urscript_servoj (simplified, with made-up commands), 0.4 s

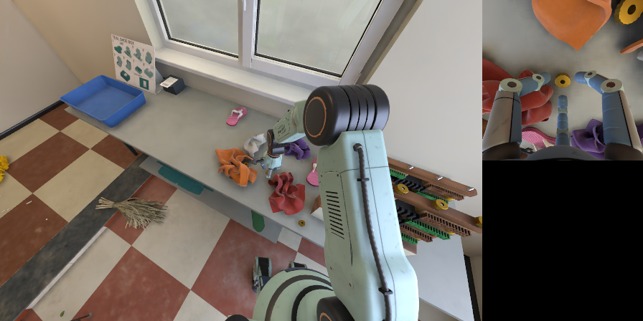R joints -15 47 97 -4 29 24, 480 138 33, -1 0 -100, 99 -10 -1, 45, tips 0 -31 147, 26 15 147, -27 16 147. Torso joints 277. Base. Camera 42 220 774, 54 8 -84, 14 -99 0
servoj([-0.2609, 0.8203, 1.6897, -0.0658, 0.5119, 0.4191])
rq_move(174)
set_thumb([0.000, -0.031, 0.147])
set_index([0.026, 0.015, 0.147])
set_middle([-0.027, 0.016, 0.147])
set_torso([0.277])
set_base([0.000, 0.000, 0.0000])

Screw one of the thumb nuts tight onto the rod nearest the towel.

servoj([-0.2634, 0.8530, 1.6852, -0.0798, 0.4740, 0.4318])
rq_move(222)
set_thumb([0.000, -0.016, 0.147])
set_index([0.015, 0.009, 0.147])
set_middle([-0.014, 0.008, 0.147])
